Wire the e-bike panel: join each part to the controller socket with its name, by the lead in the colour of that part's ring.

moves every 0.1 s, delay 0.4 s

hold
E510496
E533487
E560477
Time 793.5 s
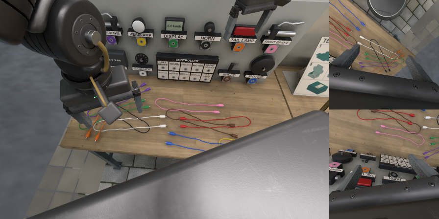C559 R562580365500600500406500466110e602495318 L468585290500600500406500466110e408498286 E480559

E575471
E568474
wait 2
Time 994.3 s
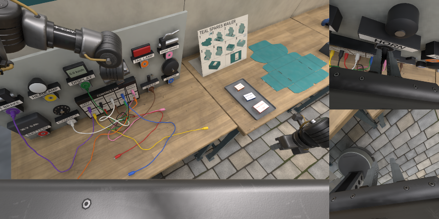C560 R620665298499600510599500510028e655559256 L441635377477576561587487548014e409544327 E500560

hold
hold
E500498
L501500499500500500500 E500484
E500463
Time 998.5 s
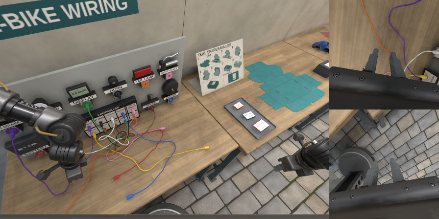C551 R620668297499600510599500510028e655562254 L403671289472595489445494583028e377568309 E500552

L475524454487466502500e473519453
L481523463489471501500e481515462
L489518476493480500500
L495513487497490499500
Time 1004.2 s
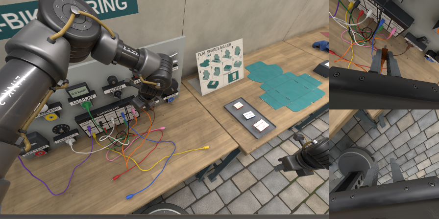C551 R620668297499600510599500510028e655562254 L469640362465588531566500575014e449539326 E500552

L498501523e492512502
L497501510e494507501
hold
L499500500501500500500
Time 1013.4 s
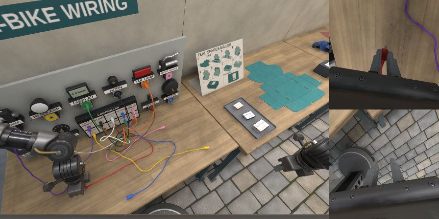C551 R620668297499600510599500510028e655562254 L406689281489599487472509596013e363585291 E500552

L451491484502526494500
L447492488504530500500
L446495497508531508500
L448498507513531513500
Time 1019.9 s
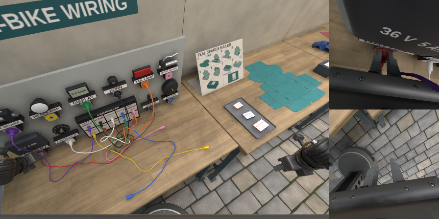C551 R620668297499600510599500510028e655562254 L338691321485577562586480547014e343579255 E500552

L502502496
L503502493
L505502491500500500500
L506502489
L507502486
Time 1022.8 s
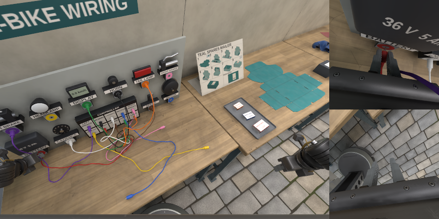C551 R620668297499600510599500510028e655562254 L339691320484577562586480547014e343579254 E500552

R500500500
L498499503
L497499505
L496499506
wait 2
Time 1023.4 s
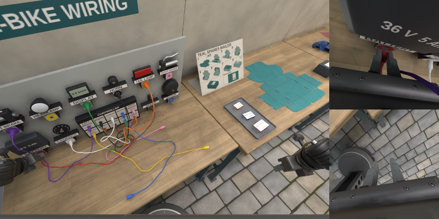C551 R620668297499600510599500510028e655562255 L339691320484577561586480547014e343579255 E500552

hold
L498499503502499501510
L499499500502499501507
L500499499
L501500498500500500500
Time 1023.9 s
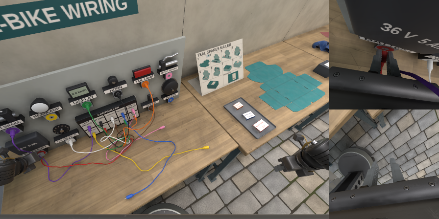C551 R620668297499600510599500510028e655562255 L338691321485578561586480547014e343579255 E500552

R500500500 L502500496
L502500495
L501500495
hold
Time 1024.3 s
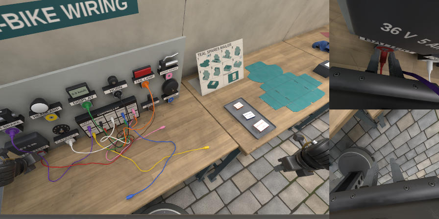C551 R620668297499600510599500510028e655562254 L339691320484577562586480547021e343579254 E500552

hold
hold
L501500500500500500479
hold
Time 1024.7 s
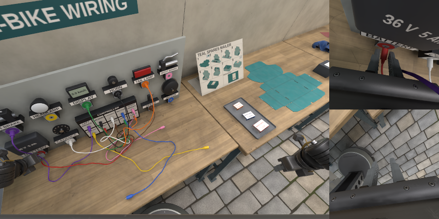C551 R620668297499600510599500510028e655562254 L339691319484577562586480547021e343579254 E500552

L500500500
hold
hold
hold
L499500501
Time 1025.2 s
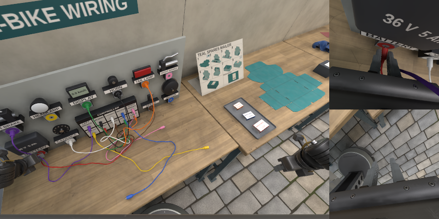C551 R620668297499600510599500510028e655562254 L339691319484577562586480547014e343579254 E500552

L498500504
L497500506
L496500508
L494500510
L493500512
R499500501 L492500514
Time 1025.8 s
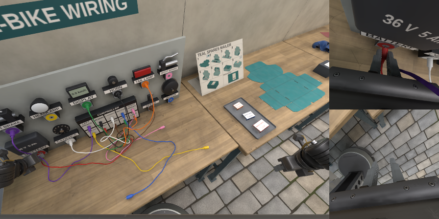C551 R620668297499600510599500510028e655562255 L339691319484577561586480547014e343579254 E500552

L491500516
L490500517
L499502501500500500500
L499502501
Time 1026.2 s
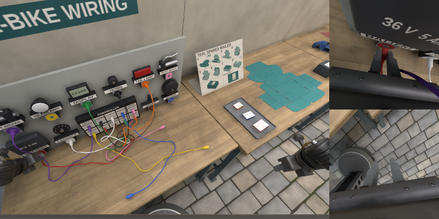C551 R620668297499599510599500510028e654562255 L339691320485578560586480546014e342579255 E500552

hold
hold
R500500501 L499502502
hold
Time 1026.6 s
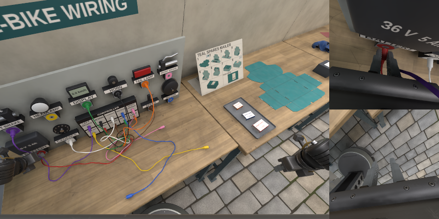C551 R620668297499600510599500510028e655562255 L339691320486579560586480546014e343578255 E500552

L499502501501499500500
L499502500502498501500
L500501499503498501500
hold
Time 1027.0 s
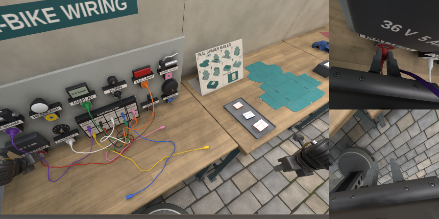C551 R620668297499599510599500510028e655562255 L339691320486579560586481546014e342578255 E500552

hold
hold
L499501500
L498501502
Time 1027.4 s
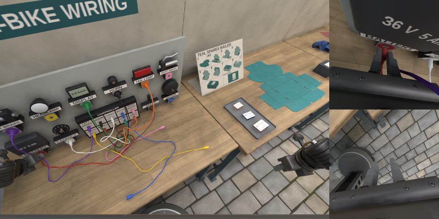C551 R620668297499600510599500510028e655562254 L339691319484577562586480547014e343579254 E500552

L497501504
L496501506
L495501508
R499500500 L494501511
L492502513
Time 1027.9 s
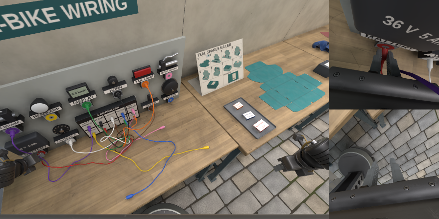C551 R620668297499600510599500510028e655562255 L339691320484577562586480547014e343579254 E500552

L491502515
L490501517
R497499503 L489501519
L487501521
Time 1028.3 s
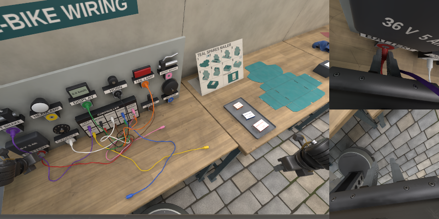C551 R620668297499599510599500510028e654562255 L338692321485578561586480547014e342579255 E500552

L487501522
L487501522
L488501521
L487501523
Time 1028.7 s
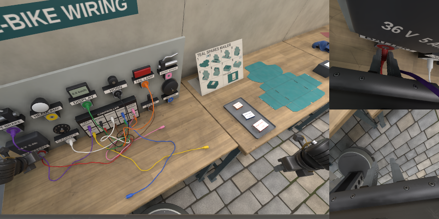C551 R619668297499599510599500510028e654562256 L338692322486579560586480547014e342579256 E500552

L486501526
L497505504500500500500
hold
hold
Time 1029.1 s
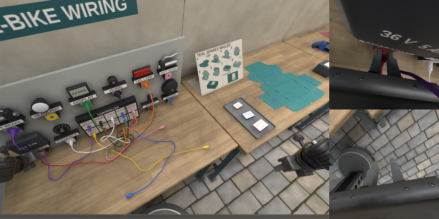C551 R619668298499599510599500510028e654562256 L337692323486579560586480547014e342580258 E500552

hold
R499500501 L497505505
hold
L498504503501500500500
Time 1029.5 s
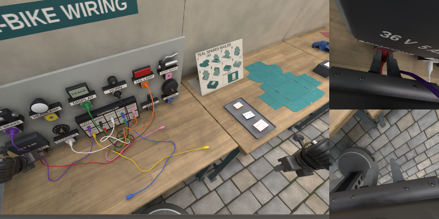C551 R620668297499600510599500510028e655562254 L338692321486579560586480547014e343579255 E500552

L499504500502499501500
L499504499503499502500
hold
hold
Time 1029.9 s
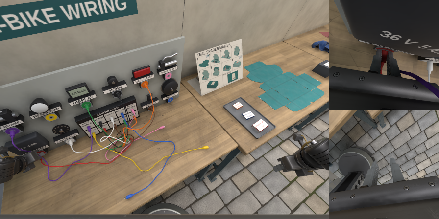C551 R619668297499599510599500510028e654562255 L337692322486579560586480547014e342579256 E500552

hold
hold
L499504500499500500514
L499505501
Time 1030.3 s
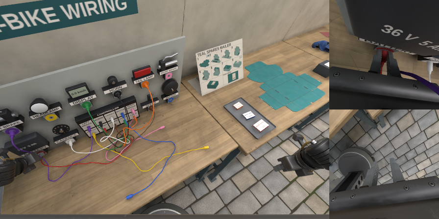C551 R620668297499600510599500510028e655562255 L338692321484576562586480547014e343580255 E500552

hold
L501500501
R501500499 L505498495
L508494485
L512489469
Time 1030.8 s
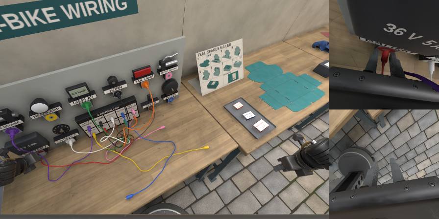C551 R620668297499600510599500510028e655562255 L338693321484577562586480547028e343580255 E500552

L514483457
L515481447
R500500500 L514480443
L516482441498501500500
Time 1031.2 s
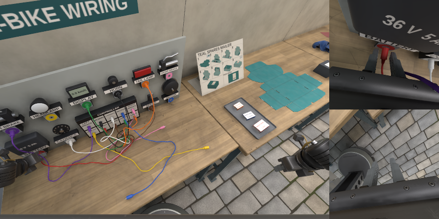C551 R620668296499600510599500510028e655562254 L340692318484577562586480547028e343579253 E500552

L519482440495502500500
L523481443490505501500
L526480444485507502500
L523479451485507503500
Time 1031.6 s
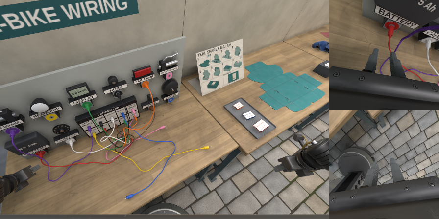C551 R620668297499600510599500510028e655562254 L345685299484577562586480547028e340571242 E500552

L519480457487506504500
L512484469490505504500
L506490481494503503500
L501495492497501502500
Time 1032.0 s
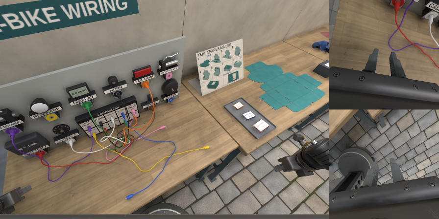C551 R620668297499600510599500510028e655562254 L354677276486584552589488544028e338561232 E500552

hold
hold
hold
B500500501
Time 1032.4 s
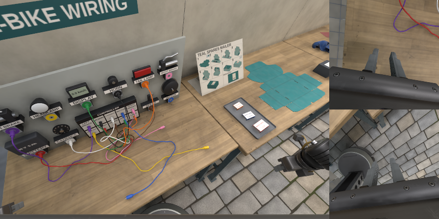C551 R620668297499600510599500510028e655562254 L359670262484590541592499539028e338552227 E500552

B500500507
B500500518
L500500499 B500500533
R499500501 B500500545
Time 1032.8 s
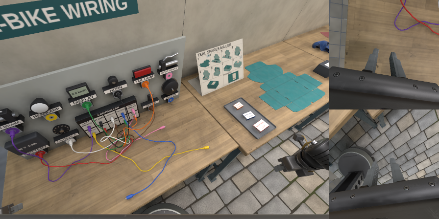C551 R620668297499600510599500510028e655562254 L359670262483590540592500539028e338552226 E500552

R498500501 B500500556
L499501499 B500500564
B500500570
R500499500 L500500499 B500500575
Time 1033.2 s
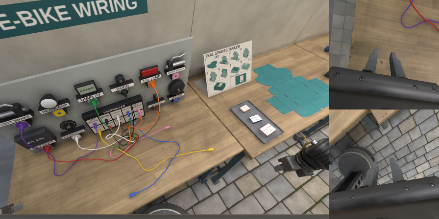C551 R620668297499600510599500510028e656562251 L359670262483590540592500539028e338552229 E500552

B500500578
B500500578
R499500500 B500500574
B500500571
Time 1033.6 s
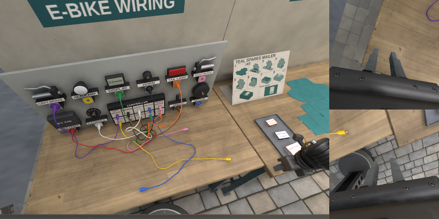C551 R620668297499600510599500510028e655562255 L359670261483590540592500539028e338552226 E500552

B500500564
R501500499 B500500554
B500500544
B500500531
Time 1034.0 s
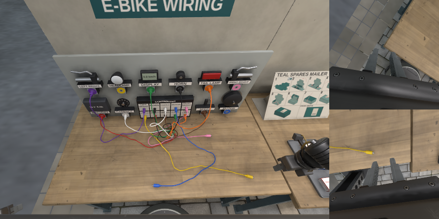C551 R620668297499600510599500510028e655562255 L360670261483590540592500539028e338552226 E500552

R501500499 L500500501 B500500518
hold
R502501499 L501500502
hold
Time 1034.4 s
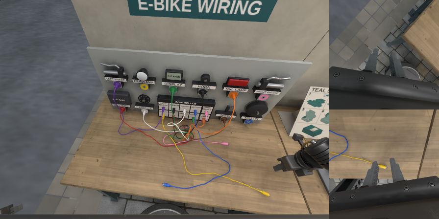C551 R620668297499600510599500510028e656562253 L360670261483590540592500539028e338552228 E500552

hold
hold
R496500502500503499500
R492502504500507498500
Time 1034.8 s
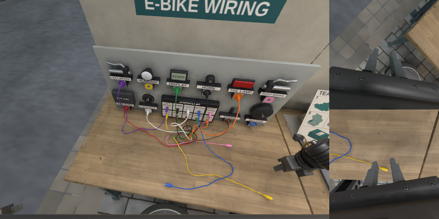C551 R620668297499600510599500510028e655562254 L360670262483590540592500539028e338552227 E500552

R483505508499513496500
R475509511499518494500
R467512515499522493500
R463515516500523493500
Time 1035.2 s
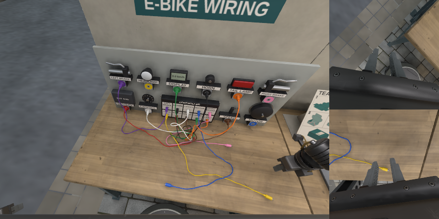C551 R619668297500600510600499507028e655562255 L360670262483590540592500539028e338552227 E500552

R460517517502525493500
R460519517504525493500e450522565
R460521519507527494500e444524559
R462521521509527494500
